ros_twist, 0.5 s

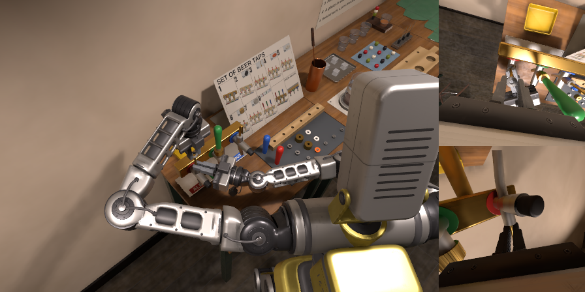R 345 365 184, 37 93 0, -93 37 0, 6. L 349 370 256, 0 0 -100, 60 -80 0, 22. Base. Camera -179 304 1052, 57 -2 -82, -7 -100 -3

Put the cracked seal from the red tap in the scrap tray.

right_twist: {linear: {x: 0.000, y: 0.000, z: 0.000}, angular: {x: 0.00, y: 0.00, z: 0.00}}
right_gripper: {position: 0.000}
left_twist: {linear: {x: 0.144, y: 0.049, z: -0.018}, angular: {x: -0.01, y: 0.00, z: 0.46}}
left_gripper: {position: 0.000}
cmd_vel: {linear: {x: 0.000, y: 0.000}, angular: {z: 0.000}}
